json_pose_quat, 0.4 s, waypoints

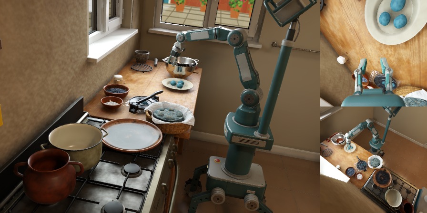R 558 -213 193, 29 -9 -95, -90 33 -30, 32. Base. Camera 352 1783 802, 11 -90 -43, -98 -17 10
{"arm": {"position": [0.558, -0.213, 0.193], "rotation": [0.092, -0.568, 0.809, -0.121], "gripper": 0.032}, "base": [0.000, 0.000, 0.000]}

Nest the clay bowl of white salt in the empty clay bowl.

{"arm": {"position": [0.615, -0.071, 0.191], "rotation": [0.121, -0.658, 0.733, -0.122]}}
